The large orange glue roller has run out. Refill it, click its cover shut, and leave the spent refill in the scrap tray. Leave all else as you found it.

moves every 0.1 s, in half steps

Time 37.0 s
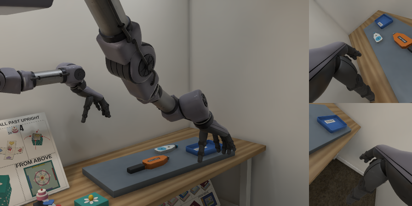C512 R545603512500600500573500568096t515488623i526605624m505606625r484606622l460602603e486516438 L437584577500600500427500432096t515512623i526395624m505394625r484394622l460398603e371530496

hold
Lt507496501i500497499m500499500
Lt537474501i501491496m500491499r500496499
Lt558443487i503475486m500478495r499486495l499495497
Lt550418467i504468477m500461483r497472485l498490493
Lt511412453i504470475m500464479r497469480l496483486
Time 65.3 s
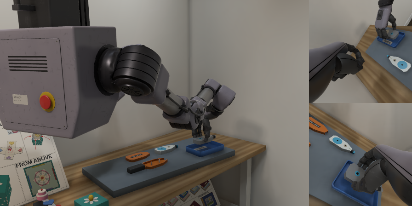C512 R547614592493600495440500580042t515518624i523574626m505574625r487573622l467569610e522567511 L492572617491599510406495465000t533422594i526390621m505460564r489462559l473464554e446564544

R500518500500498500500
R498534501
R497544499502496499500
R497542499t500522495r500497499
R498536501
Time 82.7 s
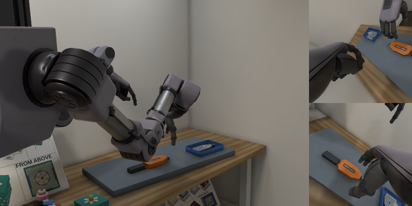C512 R507602553496600497434500575074t515502624i525591626m505592625r485592622l463591609e485579475 L461572588491599510407495465000t533422594i526390621m505460564r489462559l473464554e416564515

hold
hold
hold
hold
hold
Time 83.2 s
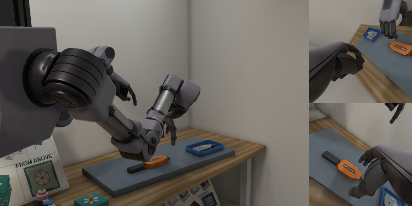C512 R507602553497600497434500575074t515502624i525591626m505592625r485592622l463591609e485579476 L461572588491599510406495465000t533422594i526390621m505460564r489462559l473464554e416564515

hold
hold
hold
hold
hold
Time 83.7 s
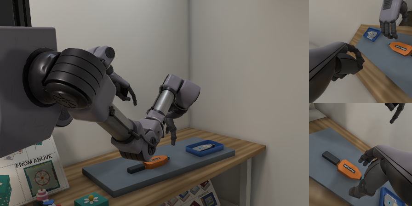C512 R507602553497600497434500575074t515502624i525591626m505592625r485592622l463591609e485579476 L461572588491599510406495465000t533422594i526390621m505460564r489462559l473464554e416564515

done
